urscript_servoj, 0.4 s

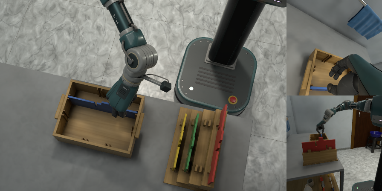R joints 101 71 -114 115 52 -65 74, 523 -314 159, -5 -2 -100, 94 -34 -4, 16, tips 15 32 125, 24 62 126, 6 62 126, -10 42 63, -22 40 57. Torso joints 698. Base. Camera 853 -152 1319, -31 -10 -94, -29 96 0
servoj([1.7684, 1.2416, -1.9883, 1.9998, 0.9154, -1.1390, 1.2876])
rq_move(214)
set_thumb([0.015, 0.032, 0.125])
set_index([0.024, 0.062, 0.126])
set_middle([0.006, 0.062, 0.126])
set_ring([-0.010, 0.042, 0.063])
set_little([-0.022, 0.040, 0.057])
set_torso([0.698])
set_base([0.000, 0.000, 0.0000])

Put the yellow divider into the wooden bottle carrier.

servoj([1.6904, 0.7485, -1.8786, 1.8478, 1.1447, -1.6615, 2.1899])
rq_move(213)
set_thumb([0.015, 0.031, 0.125])
set_middle([0.006, 0.063, 0.126])
set_ring([-0.010, 0.041, 0.064])
set_little([-0.021, 0.040, 0.059])
set_torso([0.695])
